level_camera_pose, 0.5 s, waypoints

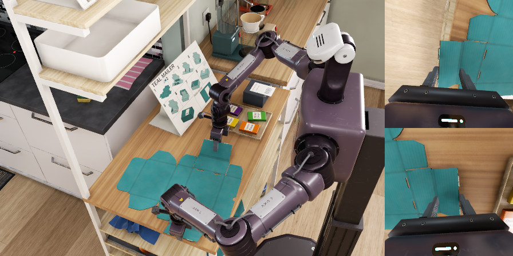R 52 1321 1241, -7 100 -4, 33 6 94, 51. L -100 1317 798, 0 99 17, 31 -16 94, 51. Base. Camera 1374, -3 70 72, 100 5 0
R513830560493600496533506594051 L475829450500599517531484594051 B500500500

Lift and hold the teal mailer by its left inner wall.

R511826554493600495532507594050 L477824455508591540529459587050
